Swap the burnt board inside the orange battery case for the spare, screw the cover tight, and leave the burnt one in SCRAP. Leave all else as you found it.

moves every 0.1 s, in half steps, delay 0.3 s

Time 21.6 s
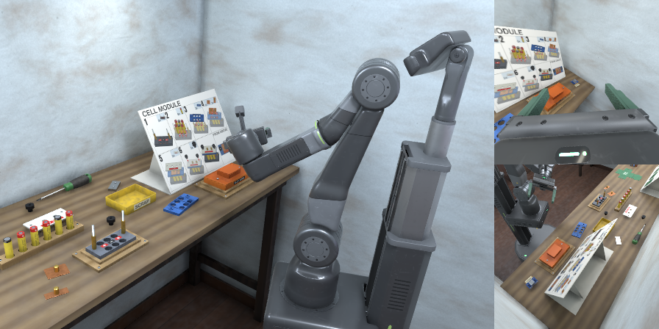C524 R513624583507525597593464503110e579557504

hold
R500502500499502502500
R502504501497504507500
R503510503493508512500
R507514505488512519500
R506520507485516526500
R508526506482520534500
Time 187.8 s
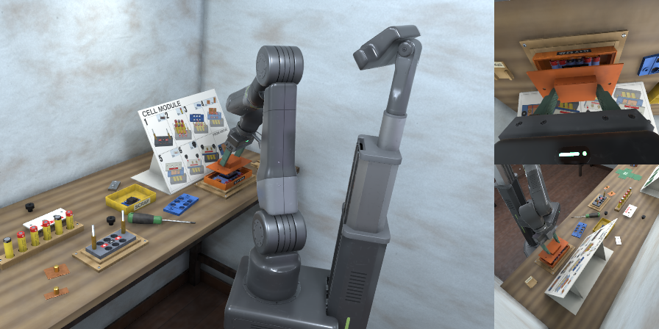C524 R499668630468592522444500417072e527560542

R500520500
R501530498
R501532498
R499528497
R499522497
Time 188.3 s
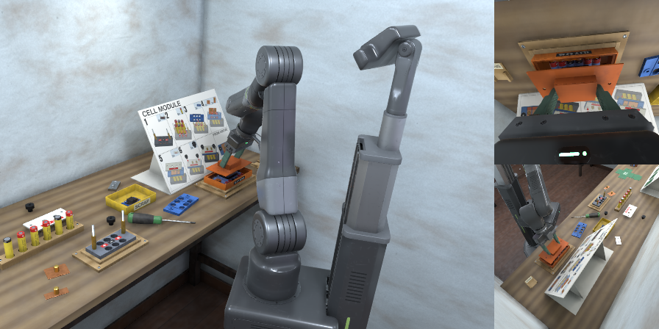C524 R499670630468592522444500417072e526560543

R501514498
R501508498
R501504498
hold
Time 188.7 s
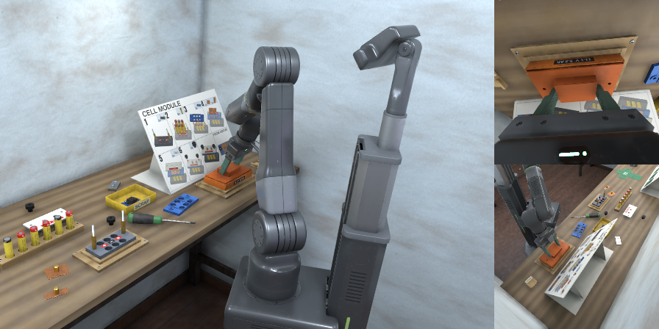C524 R499677630468592522444500417072e525562547

hold
R501498498
hold
hold
hold
R499500497500500500518
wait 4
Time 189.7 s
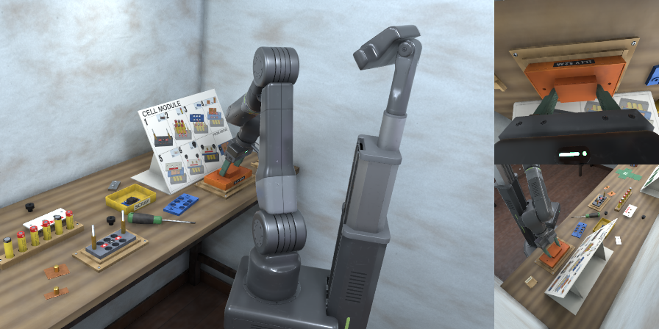C524 R499678630468592522444500417072e525562548

R500498500
hold
hold
R501490498
R499480497
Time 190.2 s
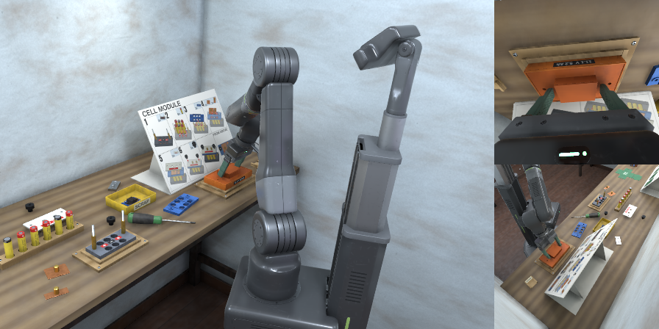C524 R499678630468592522444500417090e525562548

R491470490
R480464481499498497460
R462466465498500495460
R445474449496500494460
R429484436496500494500
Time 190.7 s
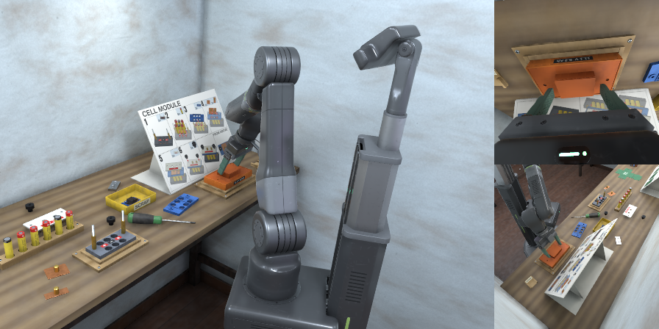C524 R498674630468592522444500417090e526561545

R419494428494500493500
R415500422493500491460
R413500421493500491466
R413500421494500493500
